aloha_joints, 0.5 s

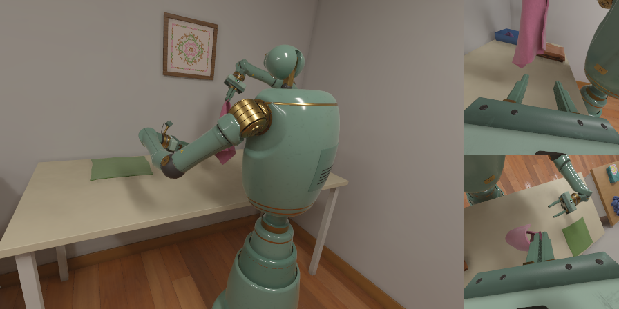R joints 119 45 -90 97 161 -93 -67, 447 -111 448, -7 58 -81, 52 72 46, 3. L joints 45 27 -29 74 152 -115 -44, 473 109 208, -31 -91 -26, -94 33 -3, 51. Torso joints 361. Base. Camera -387 863 564, 59 -75 -31, -76 -64 11
[0.791, 0.463, -0.513, 1.287, 2.648, -2.008, -0.772, 0.46, 2.085, 0.780, -1.570, 1.690, 2.802, -1.617, -1.171, 0.02, 0.361, 0.000, 0.000, 0.000]

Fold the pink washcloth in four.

[0.800, 0.434, -0.523, 1.230, 2.695, -2.029, -0.779, 0.46, 2.071, 0.741, -1.540, 1.654, 2.820, -1.711, -1.283, 0.01, 0.361, 0.000, 0.000, 0.000]
